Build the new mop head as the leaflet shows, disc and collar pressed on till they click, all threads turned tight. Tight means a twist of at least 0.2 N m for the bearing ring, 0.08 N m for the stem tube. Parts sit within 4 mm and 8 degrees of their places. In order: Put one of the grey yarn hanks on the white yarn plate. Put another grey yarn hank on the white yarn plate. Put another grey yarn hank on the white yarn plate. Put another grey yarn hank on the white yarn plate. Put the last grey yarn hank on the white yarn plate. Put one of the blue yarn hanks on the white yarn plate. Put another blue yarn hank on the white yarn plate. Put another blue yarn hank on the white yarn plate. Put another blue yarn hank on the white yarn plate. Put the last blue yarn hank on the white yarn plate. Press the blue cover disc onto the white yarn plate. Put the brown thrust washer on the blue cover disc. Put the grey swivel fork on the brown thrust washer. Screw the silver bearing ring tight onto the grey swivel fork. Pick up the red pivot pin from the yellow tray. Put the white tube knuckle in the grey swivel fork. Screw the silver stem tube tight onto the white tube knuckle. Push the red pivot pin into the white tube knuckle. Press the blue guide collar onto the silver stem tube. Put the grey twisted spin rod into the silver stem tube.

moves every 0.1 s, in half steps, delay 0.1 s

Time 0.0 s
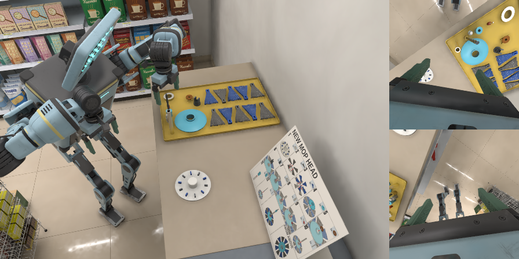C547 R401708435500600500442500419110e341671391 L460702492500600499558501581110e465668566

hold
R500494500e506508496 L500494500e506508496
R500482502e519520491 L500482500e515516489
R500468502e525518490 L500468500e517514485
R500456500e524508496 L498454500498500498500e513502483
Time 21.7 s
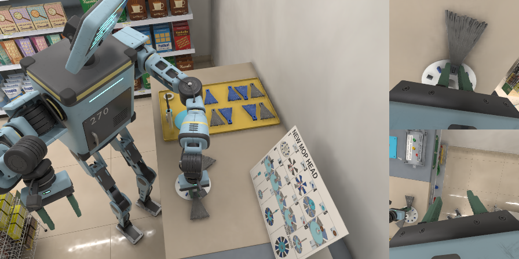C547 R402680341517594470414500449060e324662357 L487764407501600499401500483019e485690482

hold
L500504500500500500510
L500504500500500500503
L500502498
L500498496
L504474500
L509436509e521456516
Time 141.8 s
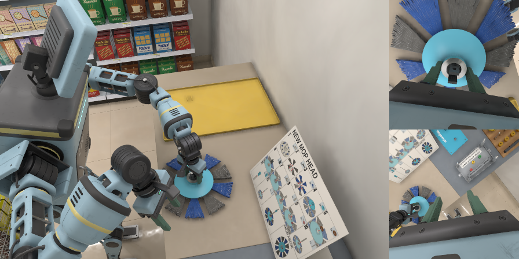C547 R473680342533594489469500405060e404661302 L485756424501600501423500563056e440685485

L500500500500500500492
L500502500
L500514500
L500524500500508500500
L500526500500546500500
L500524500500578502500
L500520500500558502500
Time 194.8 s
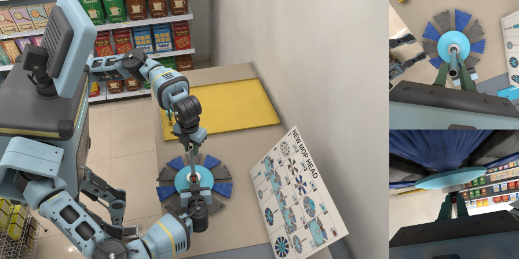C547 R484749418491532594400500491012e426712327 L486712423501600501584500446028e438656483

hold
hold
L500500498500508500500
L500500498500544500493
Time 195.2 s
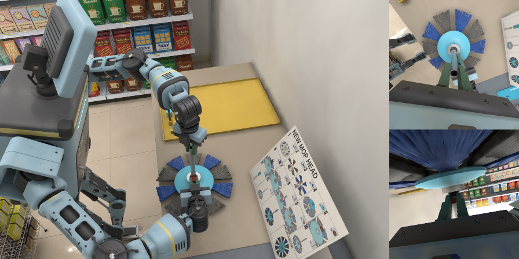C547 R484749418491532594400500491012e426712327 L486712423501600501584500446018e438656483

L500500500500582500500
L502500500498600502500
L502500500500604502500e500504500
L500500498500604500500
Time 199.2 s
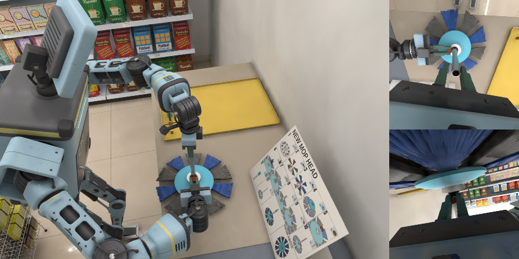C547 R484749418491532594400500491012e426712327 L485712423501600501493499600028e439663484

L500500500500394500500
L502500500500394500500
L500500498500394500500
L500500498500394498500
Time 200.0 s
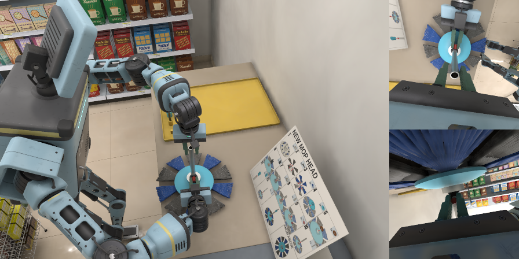C547 R484749418491532594400500491012e426712327 L486712423501600501400501490028e439661483

L500500502500394500500
L500500502500394500500
L500500500500394500500
L502500500500394498500
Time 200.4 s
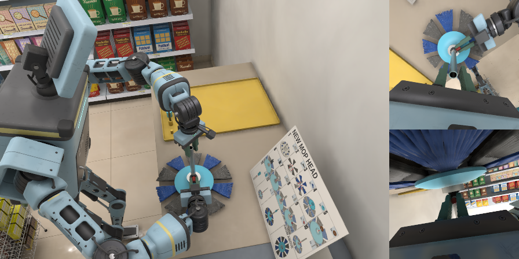C547 R484749418491532594400500491012e426712327 L486712423501600500438501422028e439660484

L500500500500394498500e496486498
L500500502500394500500
L500500502500394500500
L498504500500394500500
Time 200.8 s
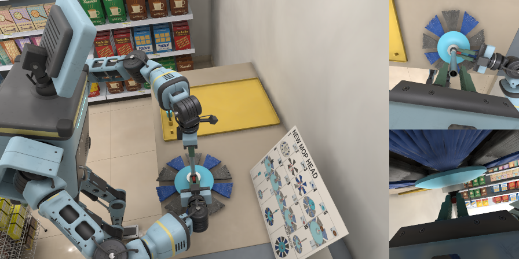C547 R484749418491532594400500491012e426712327 L486712423501600500513500401028e438658483

L500500500500394500500
L500500502500394500500
L498500502500394498500
L498500500500394498500
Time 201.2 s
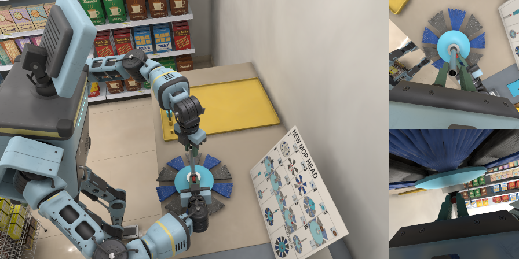C547 R484749418491532594400500491012e426712327 L486712423501600500580500440028e438657483

L500500500500402500500
L500500500500438500500
L500500500500478500500
hold
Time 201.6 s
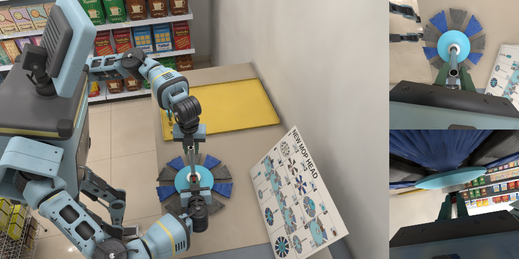C547 R484749418491532594400500491012e426712327 L485712423501600501600499493028e437655483

hold
L500500500500500500483
hold
hold
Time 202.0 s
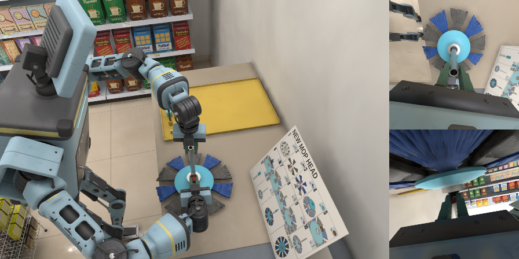C547 R484749418491532594400500491012e426712327 L485712423501600500600499493018e437655483

hold
L500500500500508500500
L500500500500544500500
L502500500500582500500
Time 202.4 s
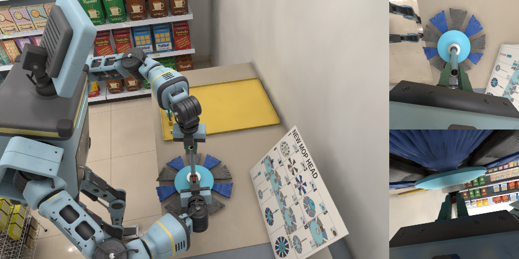C547 R484749418491532594400500491012e426712327 L485712423501600500599499487018e437655483

L502500500500600500500
L502500500500604500500
L502498500500604500500
L502498498500604500500
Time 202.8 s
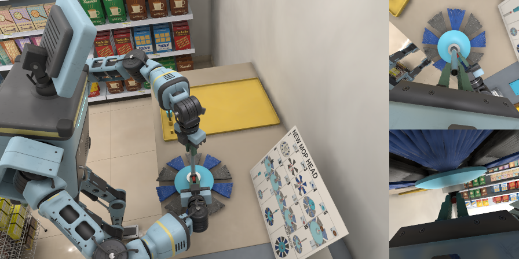C547 R484749418492532594400500491012e426712327 L485712423500600500564500423018e438657483

L502500498500604498500
R498502500 L502500498500604498500
L504498498498604498500
L504498498498604498500
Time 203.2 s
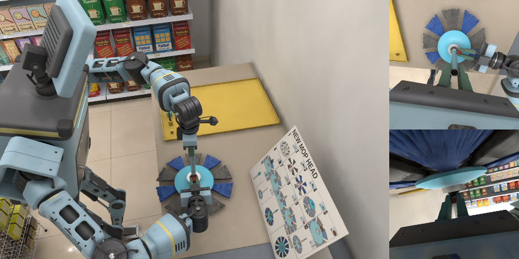C547 R484749418492532594400500491012e426712327 L485712423500600501491501400018e438659483

L502500498498604498500
L502500498498604498500
L502498498498604500500
L502498498498604500500
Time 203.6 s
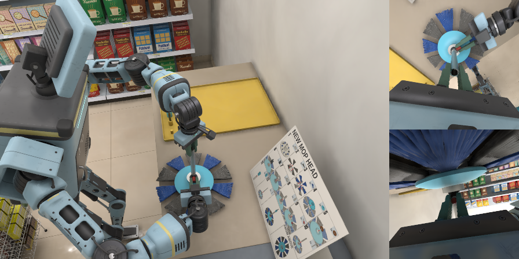C547 R484749418492532594400500491012e426712327 L486713423500600501423501436017e439661483

L500498496498604498500
L500498498498604498500
L500498498498604500500
L500498498498604500500
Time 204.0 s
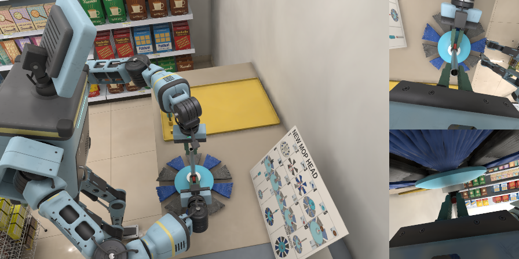C547 R484749418492532594400500491012e426712327 L485713423500600502400500509017e439662483

L500498498498604500500
L500498498498604500500
L500498498498604500500
L500498500498604500500
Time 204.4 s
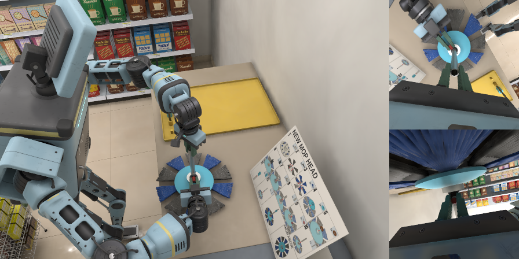C547 R484749418492532594400500491012e426712327 L485713423500600502435499576017e439663483

L500498500498604500500
L500498500498598500500
L500498498498562500500
L500500498498522500500
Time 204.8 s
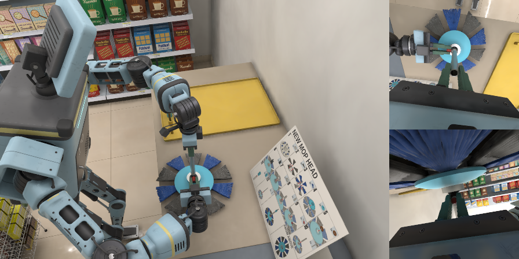C547 R484749418492532594400500491013e426712327 L485713423501600501501499600018e439664484

hold
hold
R500500502 L500498500498502500500
R500500504
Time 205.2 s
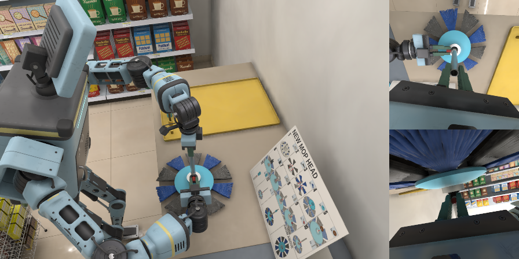C547 R484749418492532594400500492013e426712327 L485713423501600501505499600018e439664484

hold
R500502504500498500510
R500502502500498500507
hold
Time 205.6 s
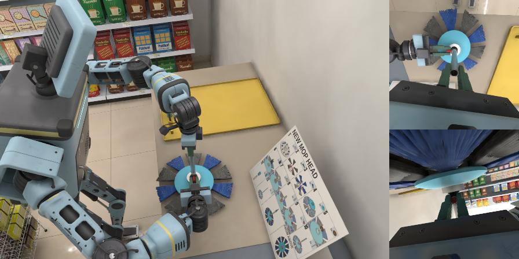C547 R484750418492532594400500491021e426712327 L485713423501600501505499600018e439664484

R500498500
R500498498500500500514
R501494482
R502484468504500500500
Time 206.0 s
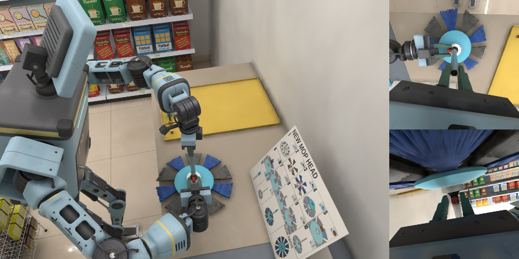C547 R484749418491532594400500491033e426712327 L485712423501600500506499600017e439664484

R503454480512500501500
R502424502520500501500 L500500500500504500500
R499408518524500502500 L500500500500524500500
R499406520526500504500e502490494 L500500500500544500500
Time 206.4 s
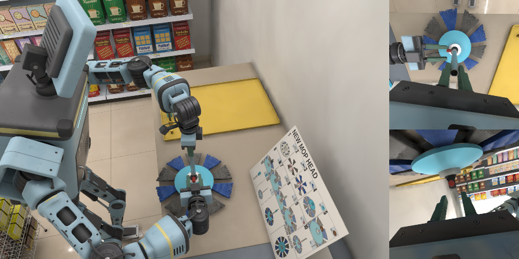C547 R485737415491522597400500491034e425711324 L485712423501600501509499600017e439664484

R501406518526500504500 L500500500500552500500e500494498
R501412516524500502500 L500500500500554500500
R499446512 L500500500500556500500
R498484506504500500500 L500500498500552500500
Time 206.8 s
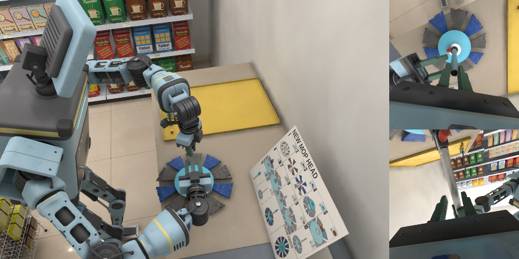C547 R484718419491505599400500490034e425709324 L485713423501600501547499588017e439663484

R500498500502500500500 L502498498500532500500
L500500500500510500512
L500500500
hold
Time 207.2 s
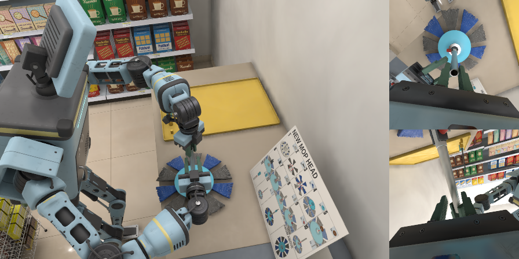C547 R484718419490504599400500490034e425709324 L485713423501600501563499578027e439664484

hold
L500496502
L497470508500496500500
L491448519500486500500
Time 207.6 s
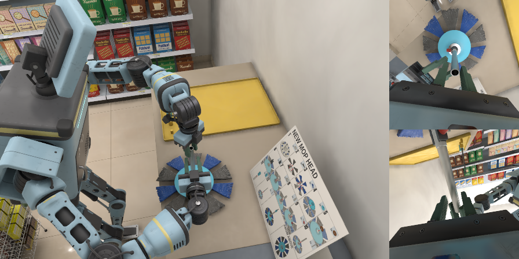C547 R484718419490504599400500490034e425709324 L485712423501600501563499578029e439664484

R500498500 L478470549500468500500
L466508576500450500514
L461530595500438500500
L454534605500430502500
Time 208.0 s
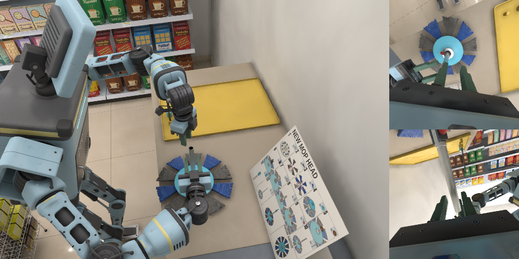C547 R484718419490504599400500490034e425709324 L480708435501600501538499592036e441660497

L450536607500426502500
L450538609500426502500
L452538609500426502500e468506616
L452538609500426502500
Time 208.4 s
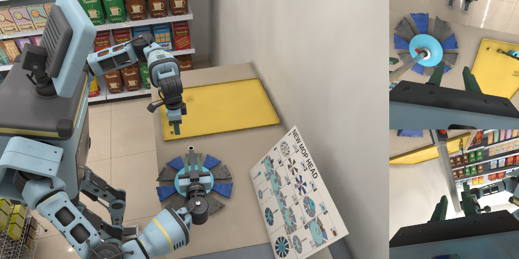C547 R484718419490504599400500490034e425709324 L469716458501600500485500599043e438662525

L452536607500428500500
R500500500 L452536607500428500500
L456534609500428502500
L462532610500428502500e432512587
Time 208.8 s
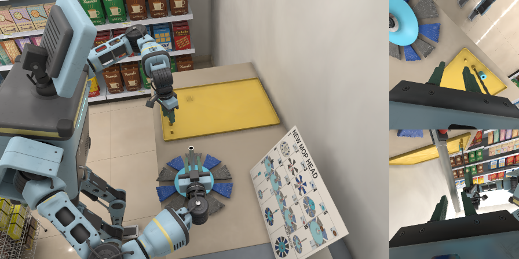C547 R484718419490504599400500490034e425709324 L459723482501600500435500576043e427665548

L474528612502426502500
L484522615502426500500
L490522614500428500500
L496528610500428500500
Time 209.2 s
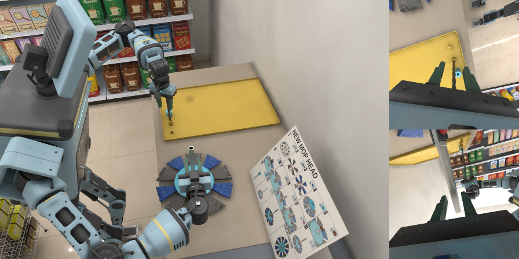C547 R484718419491504599400500490034e425709324 L453729506500600500405500530043e411668567

L501544594500428500500
L503564572500428500500e458520525
L501584548502434500500
L502596528502442500500
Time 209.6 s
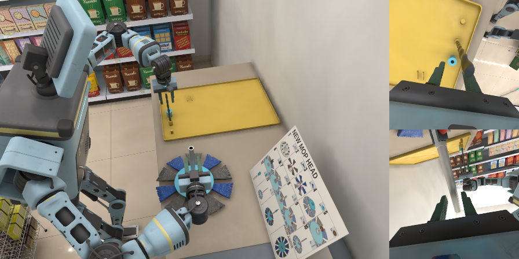C547 R484718420490504599400500490034e425709324 L453741525500600499403500476043e397673576

L501576514500460500500
L500534506
hold
hold
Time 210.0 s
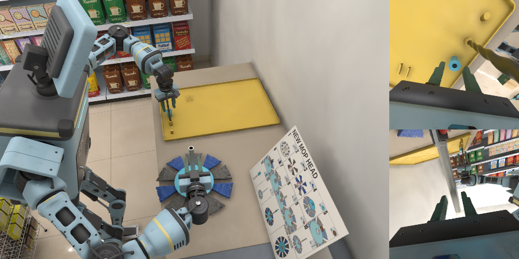C547 R484718420490504599400500490034e425709324 L453753528500600500411500454043e396679577

L500502498500500500500
L500514500
L498528502
L496534500
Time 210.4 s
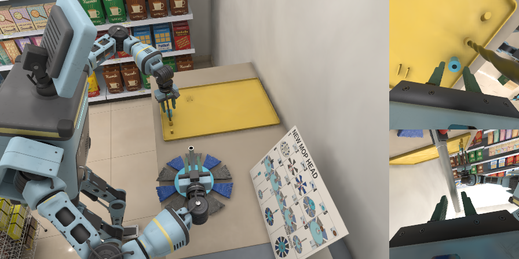C547 R484718419490504599400500490034e425709324 L453755528500600500411500454043e397679577

L498530498
L500518500
L500504500500500500480
L500500500
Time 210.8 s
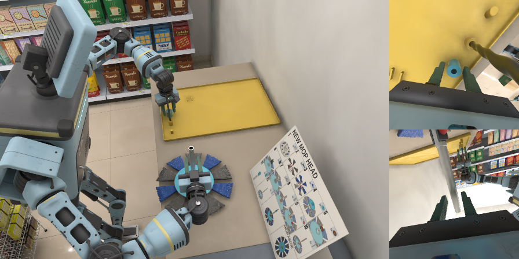C547 R484718419490504599400500490034e425709324 L452761528500600500411500454043e397681576

hold
hold
L500494500
L500462498502502500500
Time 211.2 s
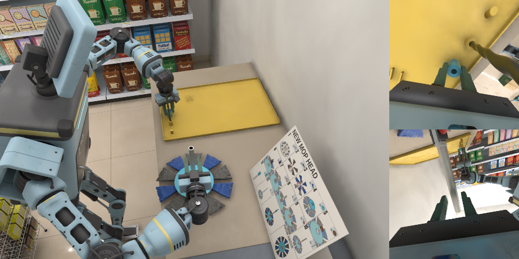C547 R484718419490504599400500490034e425709324 L452761528500600500411500454029e397681576

L502424496502508500500e496468504
L505394488502524500500e500456500
L505380482504540500500e506454494
L506374478506546500500
